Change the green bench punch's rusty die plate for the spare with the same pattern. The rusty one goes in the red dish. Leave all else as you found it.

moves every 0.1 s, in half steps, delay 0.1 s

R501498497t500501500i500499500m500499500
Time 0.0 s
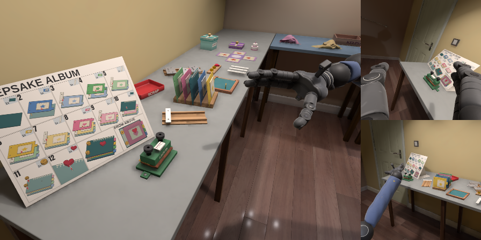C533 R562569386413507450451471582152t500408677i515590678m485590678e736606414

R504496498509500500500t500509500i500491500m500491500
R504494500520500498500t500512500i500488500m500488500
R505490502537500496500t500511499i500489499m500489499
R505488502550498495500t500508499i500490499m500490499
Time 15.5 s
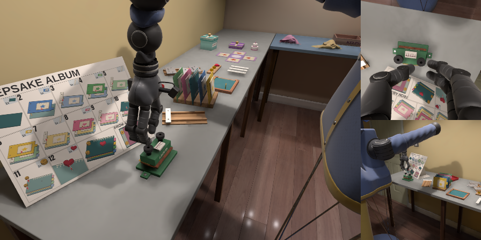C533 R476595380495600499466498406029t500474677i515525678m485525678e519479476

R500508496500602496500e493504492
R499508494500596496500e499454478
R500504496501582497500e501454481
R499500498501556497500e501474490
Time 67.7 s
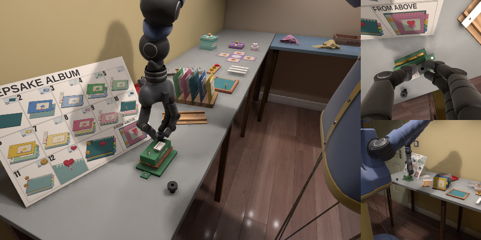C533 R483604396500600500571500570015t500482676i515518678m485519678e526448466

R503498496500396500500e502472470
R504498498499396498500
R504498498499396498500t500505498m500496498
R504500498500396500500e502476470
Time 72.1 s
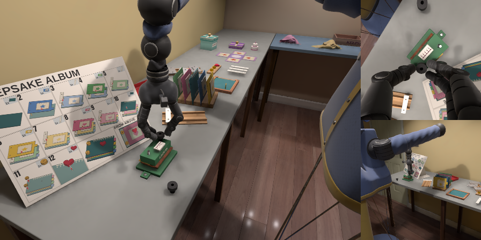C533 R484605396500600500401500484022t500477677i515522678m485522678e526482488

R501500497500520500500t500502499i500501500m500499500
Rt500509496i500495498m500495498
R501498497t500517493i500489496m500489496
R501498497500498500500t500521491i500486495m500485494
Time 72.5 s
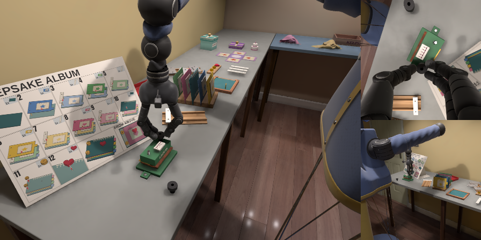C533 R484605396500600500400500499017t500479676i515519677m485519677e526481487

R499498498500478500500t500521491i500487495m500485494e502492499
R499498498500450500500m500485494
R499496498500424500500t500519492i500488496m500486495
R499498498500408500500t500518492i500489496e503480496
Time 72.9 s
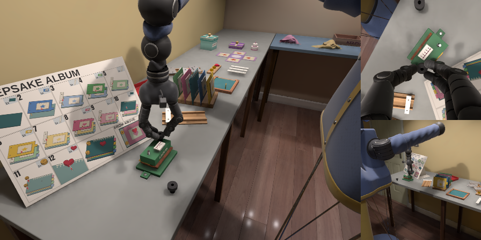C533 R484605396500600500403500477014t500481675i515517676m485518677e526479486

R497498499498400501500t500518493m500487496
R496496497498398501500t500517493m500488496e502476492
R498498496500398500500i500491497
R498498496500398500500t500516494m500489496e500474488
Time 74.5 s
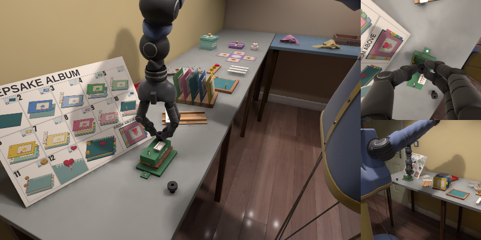C533 R483604396500600500600500496015t500481676i515518677m485519677e526458475

R503498494500394500500
R503498494500392500500m500491497
R504500495499394498500e500476479
R503498496499396498500i500492497
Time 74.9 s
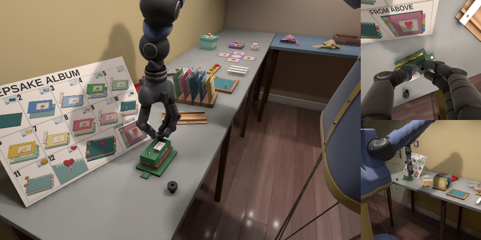C533 R483604396500600500575500566015t500481676i515518677m485519677e526451469

R504498495500394500500e503472476
R505498497500394500500
R504498498499394498500e502472474
R504498498499396498500
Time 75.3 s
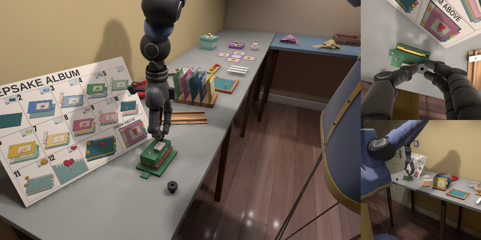C533 R483604395500600500509500600014t500481676i515518677m485519677e527445464

R502498499500396500500e503474476
R502500499500396500500e503476471
R502498499500396500500t500511496m500490496
R502498499499404498500t500506498i500496498m500495498e502478474
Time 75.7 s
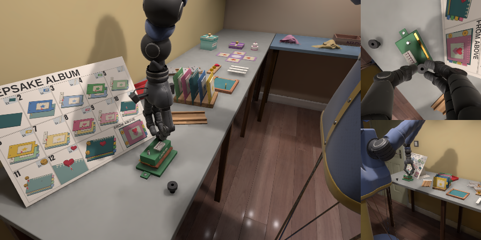C533 R484604395500600500438500579014t500481676i515518677m485518677e527439457

R500498500499416498500t500501500i500500501m500500501
R500498500500456500500t500498500i500502500m500502500
R501496497501514502500t500498500i500503500m500503500
R500496496500562500500t500497500i500504500m500504500e495556566
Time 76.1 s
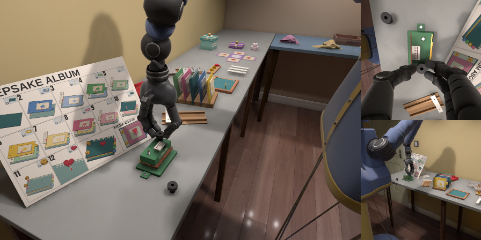C533 R484604396500600500410500544018t500479676i515519677m485519678e528435452

R500496496500590500500i500503500e493588600
R500498500500600500500
R499496498501604502500
R498496492503606501500t500499500i500501501m500501500
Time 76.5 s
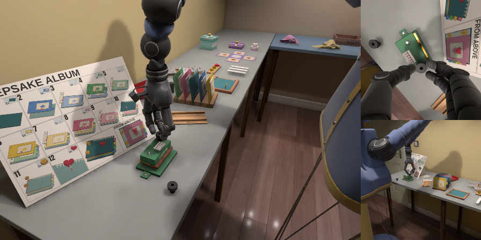C533 R484604396500600499455501589024t500476676i515522677m485523678e527447467

R498498492503604501500t500498500i500502501
R500500496500606500500m500501500e496534525
R500500500500606500500
R500498500500604500500i500501500
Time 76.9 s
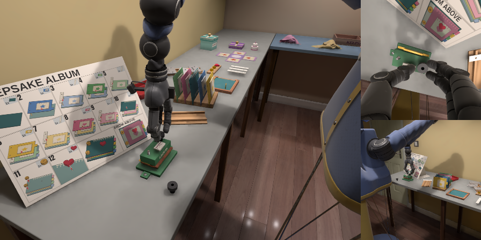C533 R483604395500600500528500596026t500475676i515523678m485524678e526454472

R499498498501602502500e498532522
R499498498503602501500
R499498498502600499500
R500500500500600500500e500532521
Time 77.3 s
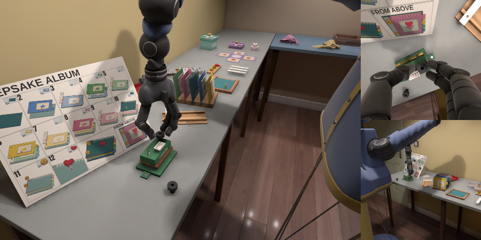C533 R483604396500600500586500552027t500474676i515524678m485524678e526460476

R500500500501600502500
R502498499501600502500
R502498499500600500500e500530516
R503498501502600499500
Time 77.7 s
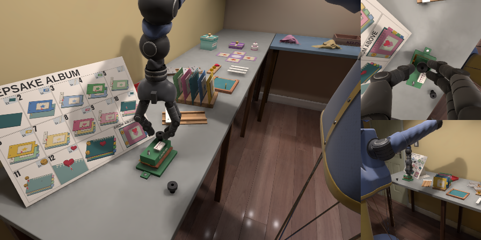C533 R483604396500600500598500483027t500474676i515524678m485524678e526466480

R502496499502600499500
R503498496500598500500e501526515
R502500499501596502500e501508506
R502498499501592502500
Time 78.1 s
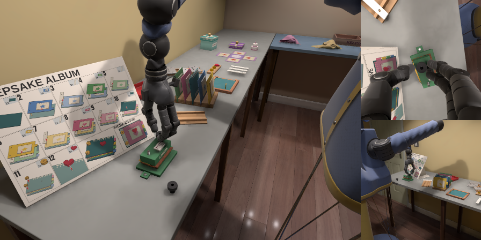C533 R483604396500600499562500422027t500474676i515524678m485524678e526471483

R503498496500594500500e500516509
R504498498500598500500
R504498498502600499500
R504498498500600500500e500530512
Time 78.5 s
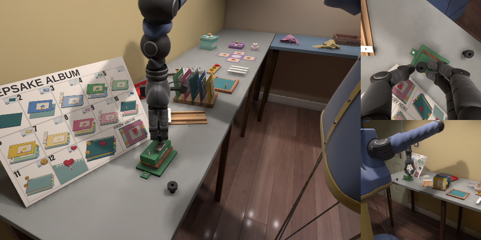C533 R483604397500600500499500400027t500474676i515524678m485524678e526473485

R504498498500600500500
R504498495500600500500
R504500495502600499500e499528510
R502500495503600501500
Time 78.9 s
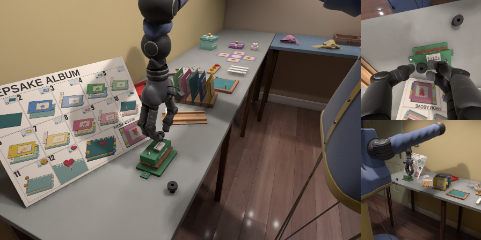C533 R484604397500600500439500420027t500474676i515524678m485524678e526479487

R502500495501600502500t500502500i500498500m500498500e499522507
R502502495500590500500t500505500i500495500m500496500e501490497
R501500497500574500500m500496500e502478495
R501498497500548500500t500501500i500499500m500499500
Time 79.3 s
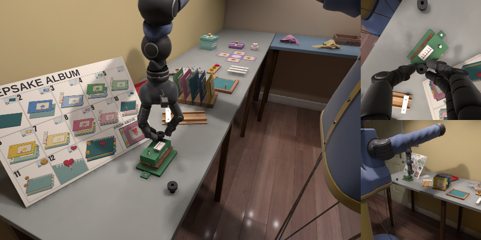C533 R484605396500600500401500484022t500477677i515521678m485522678e526481487

R500500496500520500500t500505498i500497499m500497499
R501500497t500514494i500491496m500490496
Rt500521491i500485494m500484494
R501498497500498500500t500522490i500485494m500483494
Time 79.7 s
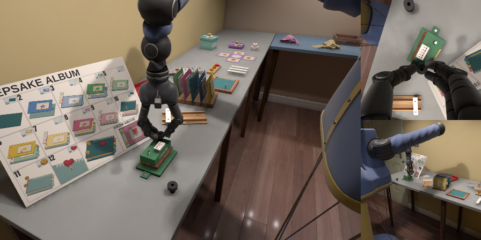C533 R484605396500600500400500499017t500479676i515518677m485520677e526480487

R499496498500478500500t500524489i500483494m500482493
R499496498500450500500t500523490i500484494m500482493e502484495
R499496498500424500500
R499496498500410500500t500522490i500486494
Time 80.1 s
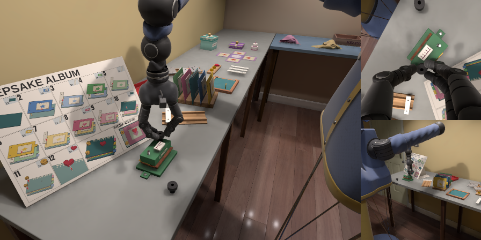C533 R484605396500600500403500476015t500480675i515517677m485519677e526478486

R497496499500402500500e503480496
R497496499498398501500t500521491i500487495m500484494e505470493
R497496499498398501500
R496496497500398500500
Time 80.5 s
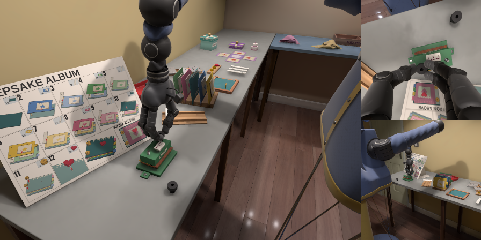C533 R484605397500600500441500419016t500480676i515517677m485519677e526473484

R496496497500398500500e500476488
R496496497500400500500
R496496497500400500500m500485494e500476488
R497496495500400500500e500472484
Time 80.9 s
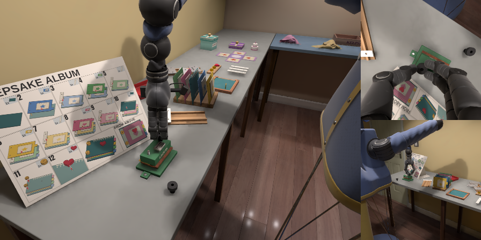C533 R484605397500600500509500400016t500480676i515517677m485519677e526468482

R497496495498398501500
R497496495498398501500t500520492i500487495m500485495
R497496495500398500500e499474482
R498496492500398500500
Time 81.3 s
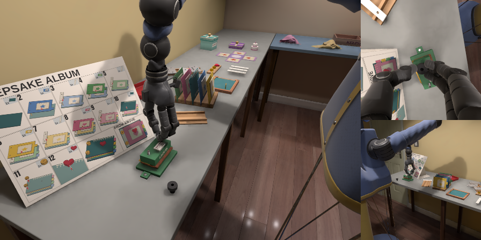C533 R483605397500600500566500425016t500480676i515517677m485519677e526463479

R498498492500398500500e499472478
R501498493500400500500t500518493i500487495m500486495e501474481
R501496493500396500500t500517493i500488495
R501498493499394498500t500516494m500486495e500474479
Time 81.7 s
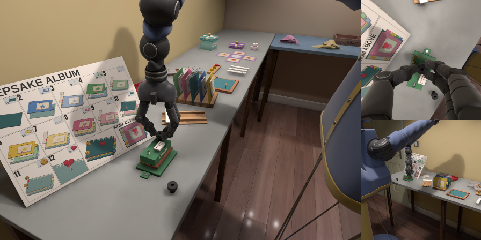C533 R483605396500600500599500487016t500480676i515518677m485519678e526456474

R501498493499394498500i500488496m500487495
R503498494500394500500t500515494e500470475
R503498494498396501500i500488496
R504498495500394500500t500514494e502472474
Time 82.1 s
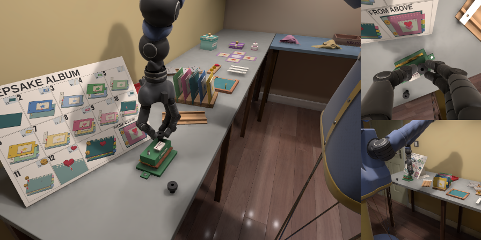C533 R483605396500600500575500566016t500481676i515518677m485520678e526450468

R504498495500396500500
R504498495500396500500e503472471
R505498497499396498500
R504498498499394498500e503472471
